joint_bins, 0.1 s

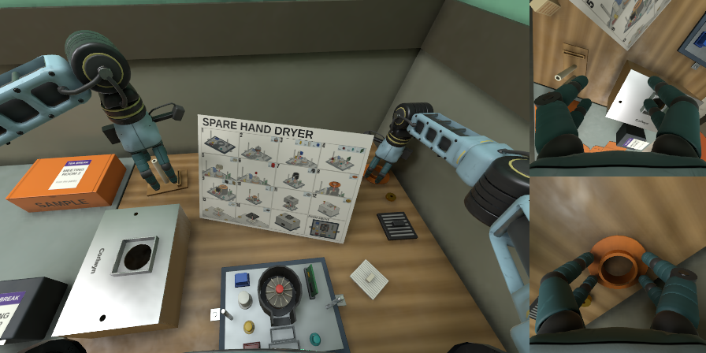R joints 78 35 -92 39 -90 77 -138, 605 -383 845, 0 0 -100, 78 -63 0, 62, tips 19 -39 131, 19 40 131, -19 40 131, -19 -39 131. L joints 93 59 -79 110 -84 102 -98, 443 240 1042, 0 0 -100, -86 -50 0, 78, tips 19 48 131, 19 -47 131, -19 -48 131, -19 48 131. Torso joints 696. Base. Camera 131 0 1391, 63 0 -78, 1 -100 0

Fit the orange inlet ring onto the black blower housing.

128 128 128 128 128 128 128 123 128 130 128 128 126 128 128 125 128 128 131 128 128 128 128 128 128 128 128 181 128 128 128 128 128 128 128 128 128 128 128 128 128 128 128 128
